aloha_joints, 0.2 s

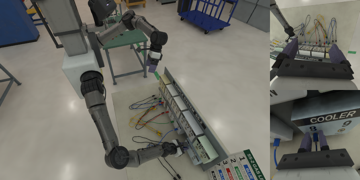R joints 8 63 -36 80 -23 -6 -89, 524 -549 87, 88 1 -48, 1 -100 0, 25. L joints 117 -2 -97 80 140 -79 64, 401 -165 524, -34 -21 -92, 17 94 -28, 94. Torso joints 511. Base. Camera 174 -768 1033, 13 66 -74, 96 -26 -6
[2.037, -0.043, -1.694, 1.389, 2.445, -1.380, 1.122, 1.00, 0.133, 1.095, -0.622, 1.404, -0.410, -0.111, -1.552, 0.26, 0.511, 0.000, 0.000, 0.000]

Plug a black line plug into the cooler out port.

[2.037, -0.044, -1.694, 1.389, 2.445, -1.380, 1.122, 1.00, 0.123, 1.094, -0.610, 1.407, -0.414, -0.109, -1.552, 0.32, 0.511, 0.000, 0.000, 0.000]
